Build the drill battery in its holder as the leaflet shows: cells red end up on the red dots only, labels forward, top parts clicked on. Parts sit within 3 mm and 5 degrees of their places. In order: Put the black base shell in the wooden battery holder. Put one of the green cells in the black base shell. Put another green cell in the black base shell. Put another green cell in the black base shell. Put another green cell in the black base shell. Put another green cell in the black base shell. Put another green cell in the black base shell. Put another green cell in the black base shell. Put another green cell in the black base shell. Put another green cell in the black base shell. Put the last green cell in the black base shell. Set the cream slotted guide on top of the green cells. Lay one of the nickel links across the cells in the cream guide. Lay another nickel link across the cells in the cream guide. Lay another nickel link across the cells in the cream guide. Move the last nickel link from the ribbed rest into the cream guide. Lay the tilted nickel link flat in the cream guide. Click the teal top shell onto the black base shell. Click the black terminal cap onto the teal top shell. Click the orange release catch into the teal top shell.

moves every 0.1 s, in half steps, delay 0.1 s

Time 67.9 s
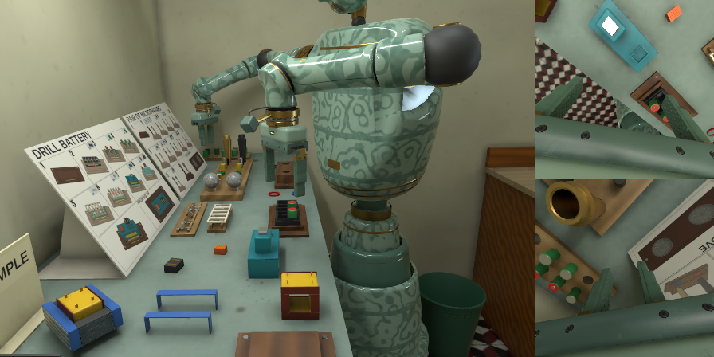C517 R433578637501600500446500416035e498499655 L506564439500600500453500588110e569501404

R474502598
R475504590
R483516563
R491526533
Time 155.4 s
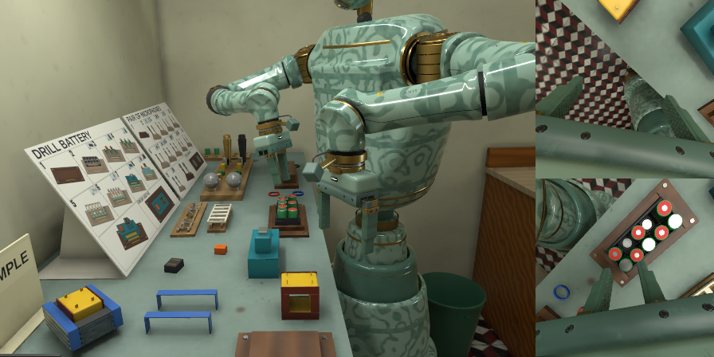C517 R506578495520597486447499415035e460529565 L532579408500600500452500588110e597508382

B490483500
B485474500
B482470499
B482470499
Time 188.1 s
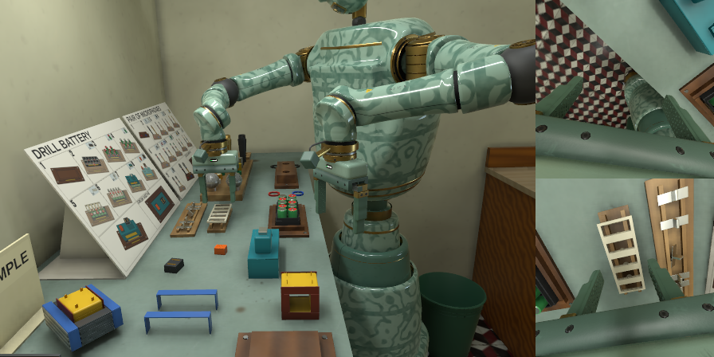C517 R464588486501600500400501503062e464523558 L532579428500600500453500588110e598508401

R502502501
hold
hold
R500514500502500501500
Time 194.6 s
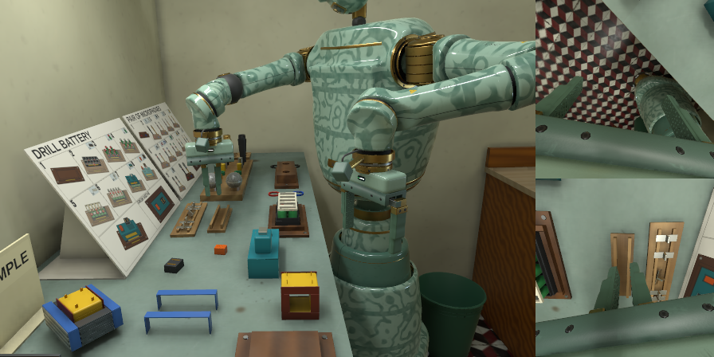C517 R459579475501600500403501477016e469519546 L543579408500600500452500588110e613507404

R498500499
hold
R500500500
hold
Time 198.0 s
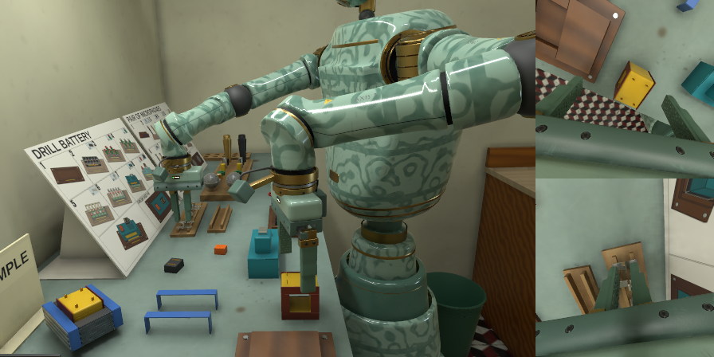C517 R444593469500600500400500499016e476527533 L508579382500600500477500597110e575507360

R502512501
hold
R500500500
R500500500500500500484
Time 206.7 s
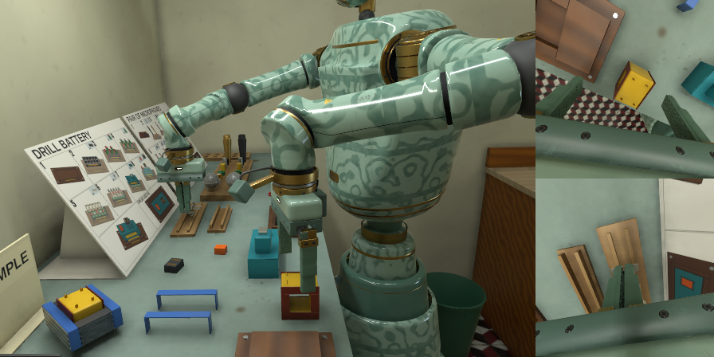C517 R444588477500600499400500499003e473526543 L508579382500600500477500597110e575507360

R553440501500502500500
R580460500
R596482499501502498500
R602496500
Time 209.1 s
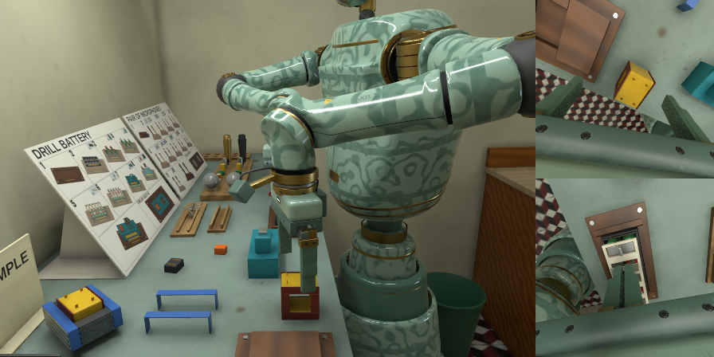C517 R509582476500600499400500504003e472519538 L508579382500600500477500597110e575507360

hold
hold
R504510502
R504520502503498499500
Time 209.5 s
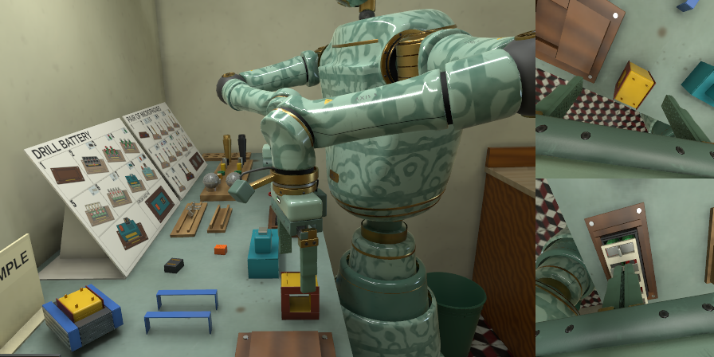C517 R508582476500600499400500504003e472519538 L508579382500600500477500597110e575507360

R503518504
R501512503
R502506501
R500502500
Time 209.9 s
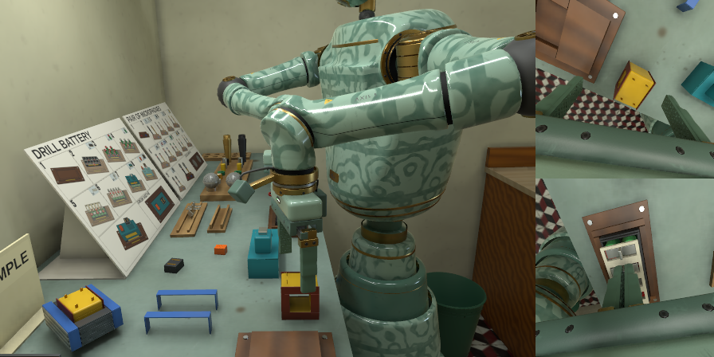C517 R509586477500600500400500503003e473522538 L508579382500600500477500597110e575507360

hold
hold
R502498501500500500511
hold
R500500500
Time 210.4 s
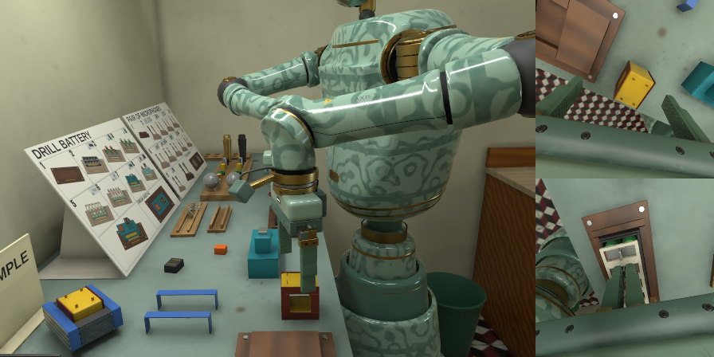C517 R509586477500600500400500504014e473522538 L508579382500600500477500597110e575507360

R500500500
R500496500
R500474500
R494454504500500500503
R458464518
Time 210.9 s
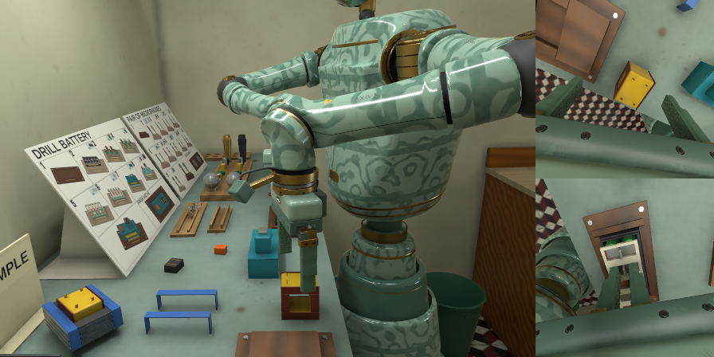C517 R509584476500600500400500504014e472520538 L508579382500600500477500597110e575507360

R422482529500498500500e487496565
R402494538
R398498538500498500500
R398500538
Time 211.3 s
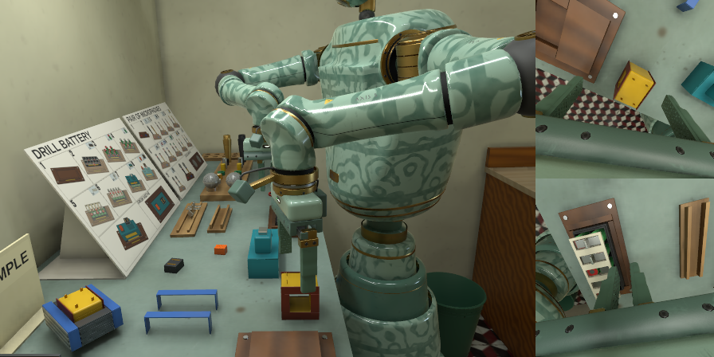C517 R494579482500600500400500503017e470517550 L508579382500600500477500597110e575507360

R398500538500498500500
R398500538499498502500
R398500538501498503500
R398500538501498503500
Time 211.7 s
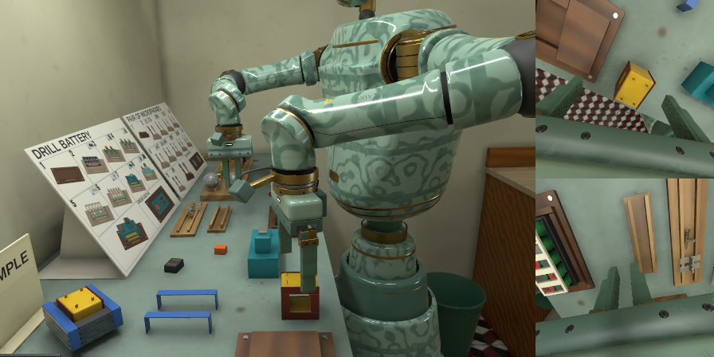C517 R471579490501600500400501501017e470517563 L508579382500600500477500597110e575507360

R401502537
R409508534499498502500
R422518529
R457532517501498503500
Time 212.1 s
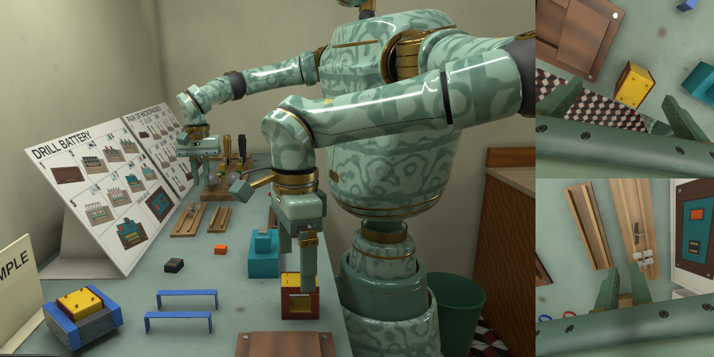C517 R449580498500600500400500499017e471518567 L508579382500600500477500597110e575507360

R488538503
R501530498
R503518499
hold
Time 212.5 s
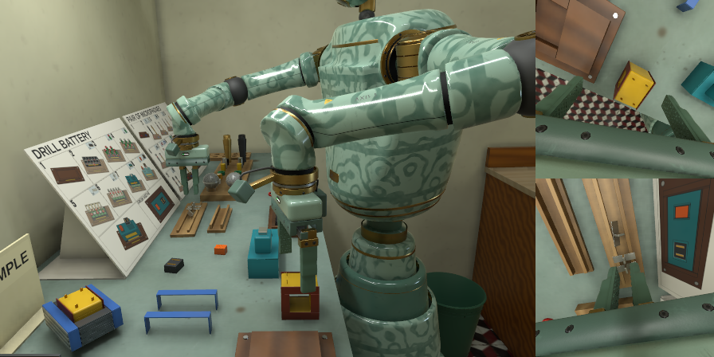C517 R443586501500600500400500498017e471523567 L508579382500600500477500597110e575507360

hold
hold
R501504503493500501500
R500508504484502501500e511522532
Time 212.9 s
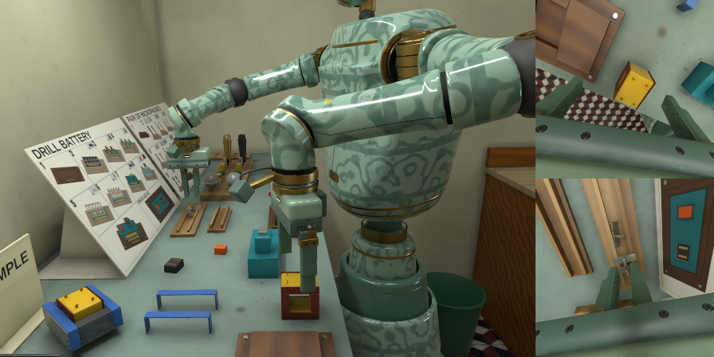C517 R444588501499600500400499498017e472523567 L508579382500600500477500597110e575507360

R501510507477502502500
R501514507474500503500
R501514507471500504500
R502512505474502503500
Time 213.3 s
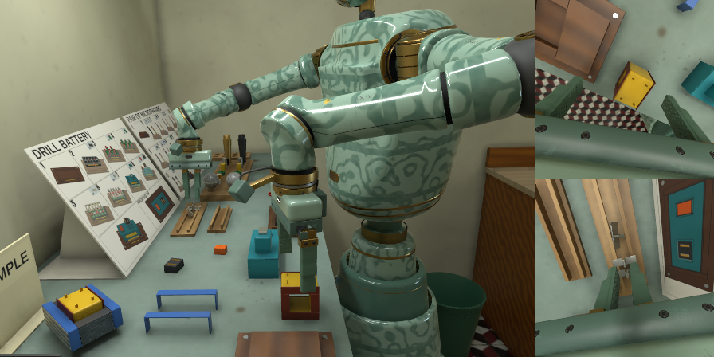C517 R444590502498599485400497499017e475528575 L508579382500600500477500597110e575507360

R501516503484502501500
R501522498
R500520496
R500512496
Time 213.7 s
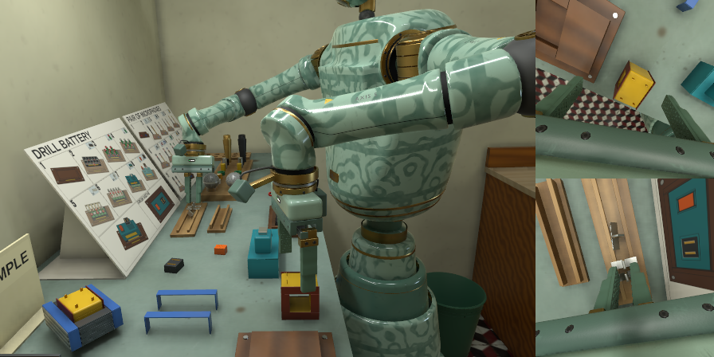C517 R444594502496596472400496500017e479533581 L508579382500600500477500597110e575507360

hold
hold
R502500501499500502484
hold
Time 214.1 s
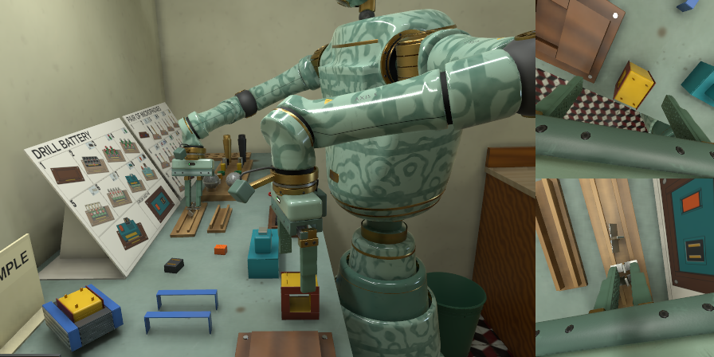C517 R444596502496596472400496500017e479534581 L508579382500600500477500597110e575507360

hold
hold
R500496500
R500480500
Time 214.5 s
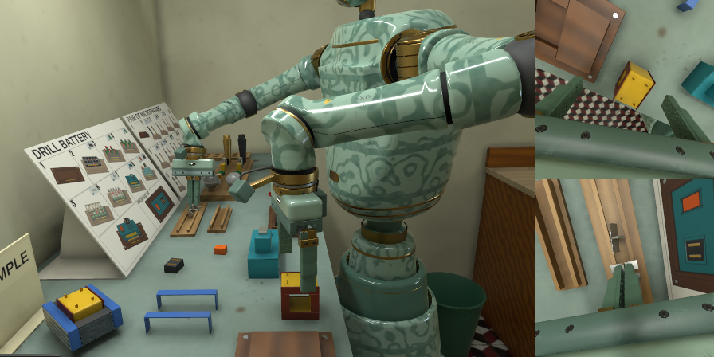C517 R444596502495596472400495500003e479534581 L508579382500600500477500597110e575507360

R499458502503500499500
R501434503510500498500
R509420500516500499500
R539430492521502497500
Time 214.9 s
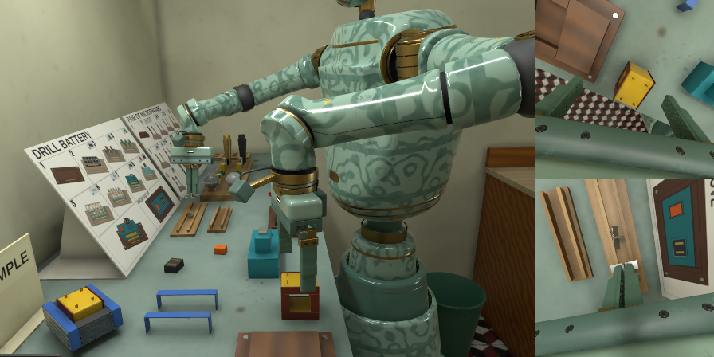C517 R444585502496597476400496500003e477529581 L508579382500600500477500597110e575507360

R570450482526502497500
R590474474526502497500
R599492469524502496500
R603498469524500496500
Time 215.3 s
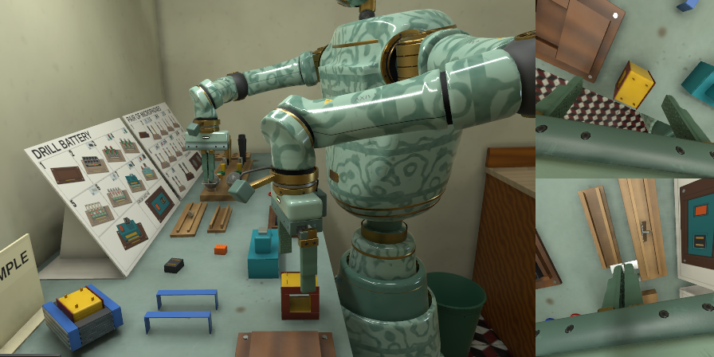C517 R459576498497600494400497502003e472519574 L508579382500600500477500597110e575507360

R603498469524500496500
R606498468523502498500
R606498468523502498500
R603498469521502497500
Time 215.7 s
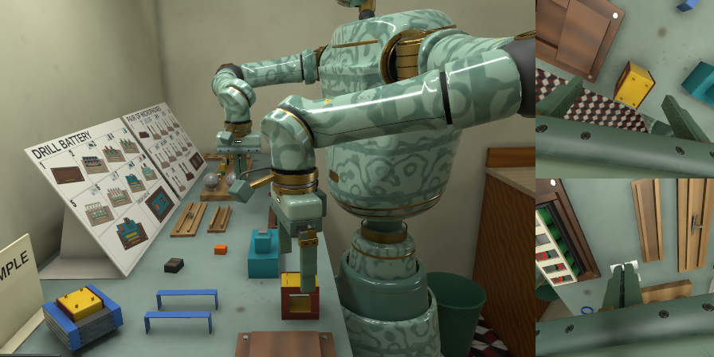C517 R482576491499599512400498502003e469512557 L508579382500600500477500597110e575507360

R603498469521502497500
R600498472521502497500e523482396
R588502473519500498500e527492406
R557516483514500498500e522506435
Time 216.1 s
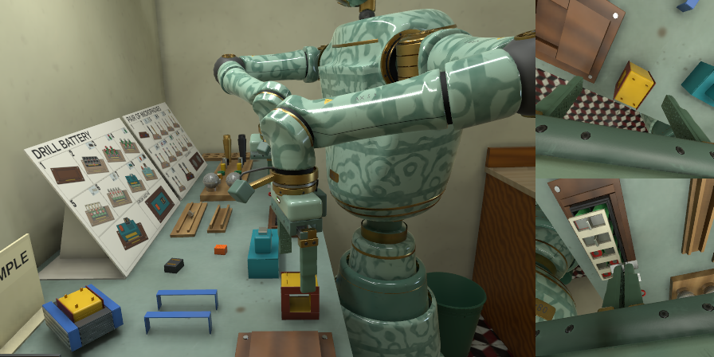C517 R504576484500596528400499504003e472506534 L508579382500600500477500597110e575507360

R525528494510502498500
R508524502
R502516501
R500508500
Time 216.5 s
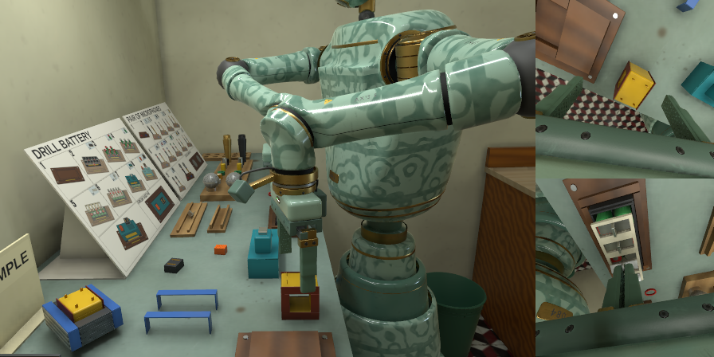C517 R509581483501594534400500504003e475509525 L508579382500600500477500597110e575507360

hold
hold
hold
R503508504
R503518504
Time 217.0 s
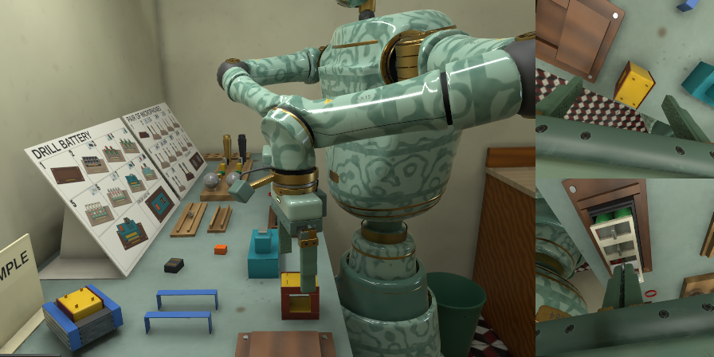C517 R509581483501594533400500504003e475509525 L508579382500600500477500597110e575507360

R501518503500498500500
R499512502
hold
hold
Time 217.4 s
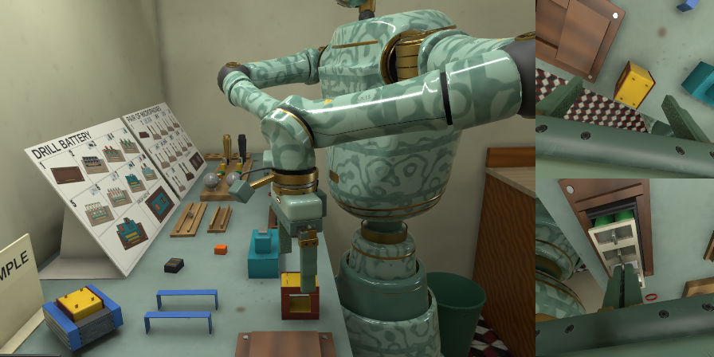C517 R509585483501594534400500503003e475512525 L508579382500600500477500597110e575507360

R501500498
hold
hold
R500500500500500500511
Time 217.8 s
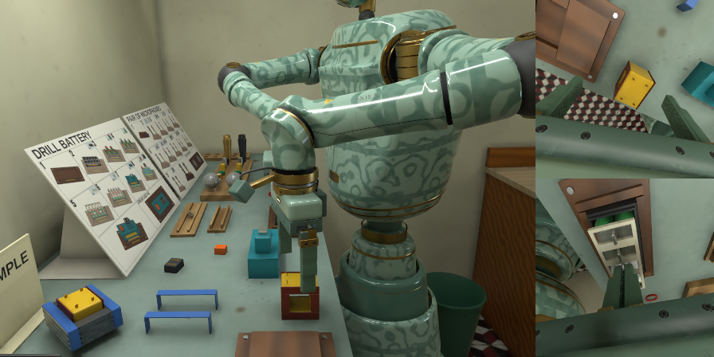C517 R509585483501594534400500503003e475512525 L508579382500600500477500597110e575507360

hold
hold
hold
R500496500
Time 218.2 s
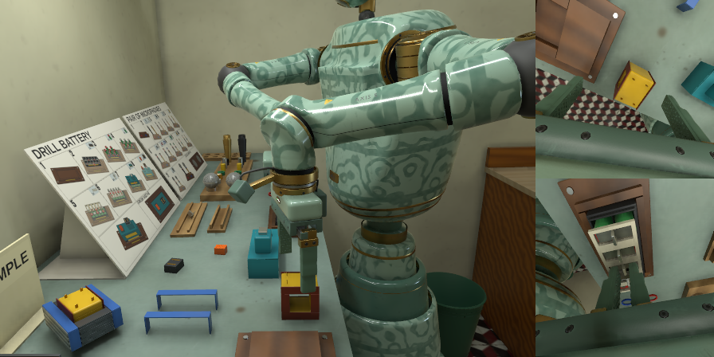C517 R509585483501594534400500503014e475512525 L508579382500600500477500597110e575507360

R500474500498500499500
R492456503496498500500
R456466514491496500503e481484549
R420486529489496499500e473508585
